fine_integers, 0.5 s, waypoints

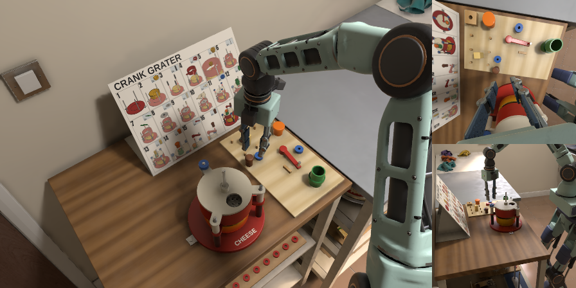R 504 -148 137, 0 1 -100, -92 -40 0, 36. Base. Camera 48 268 889, 54 -35 -77, -59 -81 -5
50425,-14801,13706,-26216,17144,124,3638,0,0,0

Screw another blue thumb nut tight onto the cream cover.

47676,-30950,5566,-24178,20034,30,3638,-4,-14,0
